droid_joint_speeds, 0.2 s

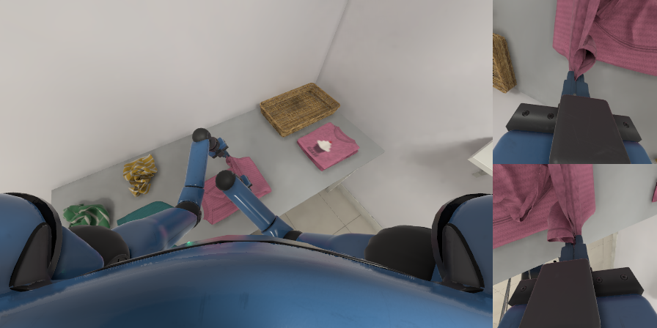R joints -48 6 101 -25 -113 10, 386 -4 988, 20 -35 -91, 45 -79 41, 6. L joints -3 18 86 20 -90 -145, 585 111 989, 20 -35 -91, -45 79 -41, 5. Torso joints 827. Base. Head 0 60. Camera 96 1 1736, 50 0 -87, 0 -100 0

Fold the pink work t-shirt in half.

[0.00, 0.00, 0.00, 0.00, 0.00, 0.00, 0.93, 0.00, 0.00, 0.00, 0.00, 0.00, 0.00, 1.00, 0.000, -0.106, 0.186, 0.00, 0.00, 0.00]
